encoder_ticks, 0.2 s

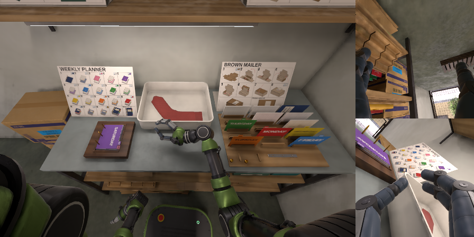R joints -20 4 102 61 -84 -30, 501 146 921, 33 94 12, 51 -28 81, 20, tips 0 -19 145, 12 18 146, -12 19 147. L joints 2 -22 69 -42 -88 -1, 159 365 460, 9 49 -87, -89 44 16, 126, tips 0 75 145, 12 -74 147, -12 -74 147. Torso joints 524. Base. Head 6 53. Camera 106 8 1522, 60 6 -80, 10 -100 0
1823,2098,3204,2743,1092,1710,20,0,-19,145,12,18,146,-12,19,147,2067,1802,2829,1568,1045,2033,126,0,75,145,12,-74,147,-12,-74,147,524,0,0,2048,2112,2647

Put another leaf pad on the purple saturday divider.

1910,2017,3273,2828,1124,1817,20,0,-19,145,12,18,146,-12,19,146,2067,1802,2829,1568,1044,2033,126,0,75,145,12,-74,147,-12,-74,147,524,0,0,2048,2111,2647
